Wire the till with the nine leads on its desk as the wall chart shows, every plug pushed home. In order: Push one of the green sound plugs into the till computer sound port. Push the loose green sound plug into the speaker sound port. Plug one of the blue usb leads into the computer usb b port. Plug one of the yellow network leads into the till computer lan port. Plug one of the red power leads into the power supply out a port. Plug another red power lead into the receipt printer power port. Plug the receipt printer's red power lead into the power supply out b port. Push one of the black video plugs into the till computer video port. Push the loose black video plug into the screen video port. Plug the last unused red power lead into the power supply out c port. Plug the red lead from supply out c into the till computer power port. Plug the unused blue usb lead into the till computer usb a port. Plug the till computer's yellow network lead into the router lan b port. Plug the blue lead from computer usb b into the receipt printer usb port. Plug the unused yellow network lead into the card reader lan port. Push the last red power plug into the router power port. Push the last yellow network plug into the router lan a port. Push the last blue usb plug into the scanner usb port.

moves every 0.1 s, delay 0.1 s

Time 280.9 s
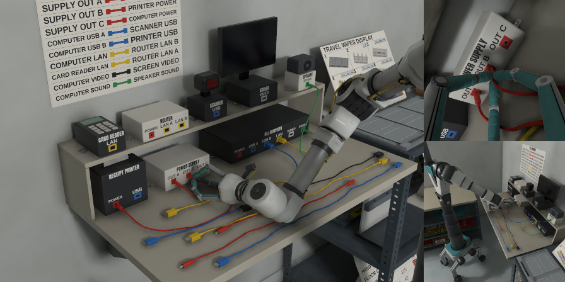C525 R487684581437524574515597482002t500491701i506501699m494503699e595615564

R500498499t500504498i495501498m504499498
Rt500506496i492502497m507498496
Rt500508494i488501495m509496494
Rt500509495i485498494m513493492
R501499498t500509497i483494493m516489491
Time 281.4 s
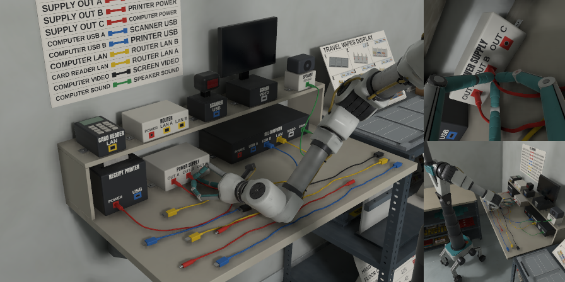C525 R487684582437524574515597482003t500493698i505505699m493505698e595615564

Rt500510499i482491492m519486491
hold
hold
R501499497t500502500i496494499m507496499
Rt500503500i495492498m510494498
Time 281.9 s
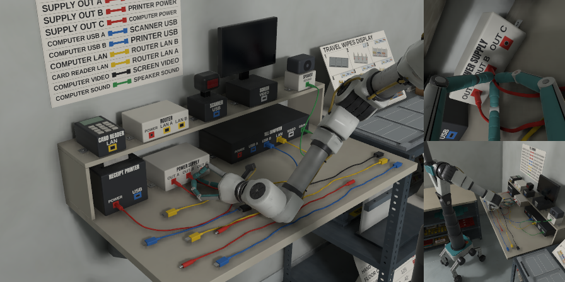C525 R487684581437524574515597482002t500492700i505504698m493504699e595615564

Rt500505499i492490497m514492497
Rt500508498i488490495m517491494
Rt500511496i485490493m519490491
Rt500514494i481491490m518491490
hold
Rt500484500i510506500m487508500
Rt500485499i517508501m484509500
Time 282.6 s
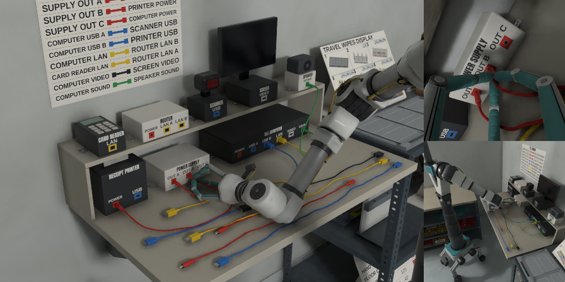C525 R487684581437524574515597482002t500491700i506502699m494503700e595615564

Rt500485499i519508501m483509501
Rt500482500i507504501m494503501
Rt500482500i495499500m504499500
Rt500489501i491498500m507497500
hold
